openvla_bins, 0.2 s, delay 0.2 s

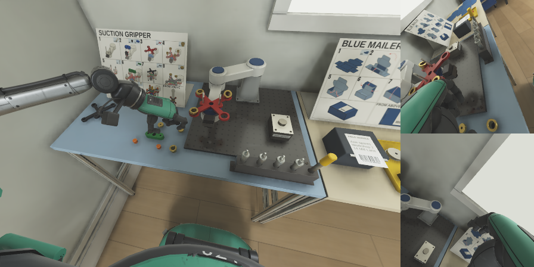R 289 -245 154, 3 60 80, 19 -79 59, 96, tips 15 -12 123, 21 106 124, 4 106 125, -13 107 122, -28 104 102. L -101 -7 482, 3 60 80, -99 15 -8, 33, tips 16 -14 109, 15 -80 110, 6 -44 74, -10 -41 65, -22 -39 59. Base. Head 11 45. Camera 481, -3 -60 -80

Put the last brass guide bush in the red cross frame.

128 128 128 128 128 128 255 128 128 128 128 128 128 128 128 128 128 128 128 128 128 128 128 141 145 128 128 128 87 128 128 128 128 128 128 128 128 128 128 128 128 129 128 129 128 128 128 128 128
